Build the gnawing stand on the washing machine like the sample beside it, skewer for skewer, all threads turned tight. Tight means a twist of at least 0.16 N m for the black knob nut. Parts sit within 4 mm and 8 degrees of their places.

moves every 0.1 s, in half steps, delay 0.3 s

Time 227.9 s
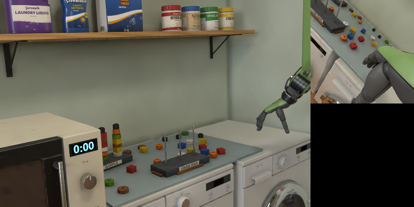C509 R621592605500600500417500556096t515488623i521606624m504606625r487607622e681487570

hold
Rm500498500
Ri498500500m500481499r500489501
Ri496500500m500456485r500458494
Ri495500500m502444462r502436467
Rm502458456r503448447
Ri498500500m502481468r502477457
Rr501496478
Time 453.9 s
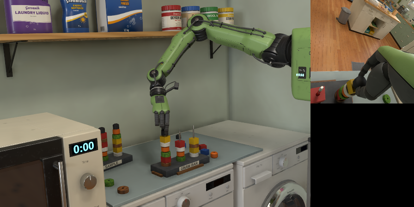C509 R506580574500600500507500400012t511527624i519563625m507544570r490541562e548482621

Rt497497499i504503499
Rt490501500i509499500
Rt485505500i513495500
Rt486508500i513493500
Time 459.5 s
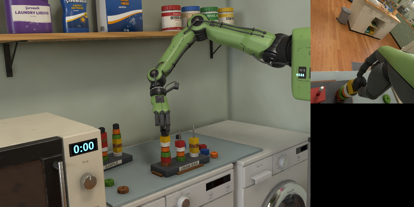C509 R506580574500600500507500400010t507528624i521562625m507544570r490541562e548482621

Rt503497500i499503500
Rt502496500i500504500
Rt498497500i503503500
R500500500t491500500i508500500
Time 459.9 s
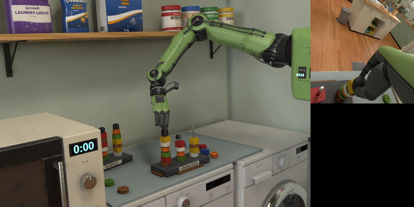C509 R506580574500600500507500400014t514525624i515565626m507544570r490541562e548482621

Rt486505500i513496500
Rt485508500i513493500
Rt492509499i508492499
Rt501510499i500491498
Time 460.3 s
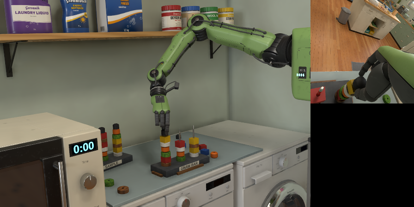C509 R506580574500600500507500400018t509523624i521567626m507544570r490541562e548482621

Rt508511499i495489497
Rt509511499i493489497
Rt510507500i495492498
Rt510507499i494493497
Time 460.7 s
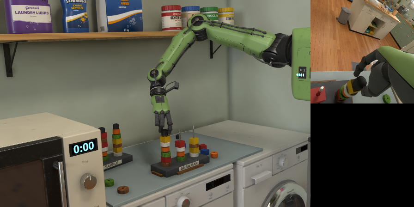C509 R506580574500600500507500400004t499532624i530558624m507544570r490541562e548482621

Rt511507499
Rt512507498i494493496
Rt513508498i494492497
Rt513509497i493492496
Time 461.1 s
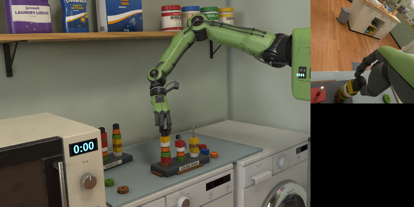C509 R506580574500600500507500400005t502531624i527558625m507544570r490541562e548482621

Rt512510497i493491497
Rt511512497
Rt508512497
Rt502499500i498502500
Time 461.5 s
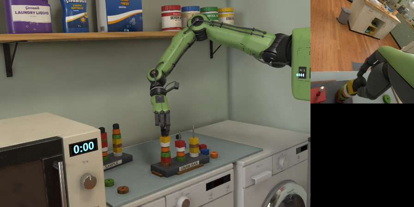C509 R506580574500600500507500400011t509527624i521562625m507544570r490541562e548482621

Rt500496500i499504500
Rt498496500i500504500
Rt493498499i506502499
Rt487502500i512498500
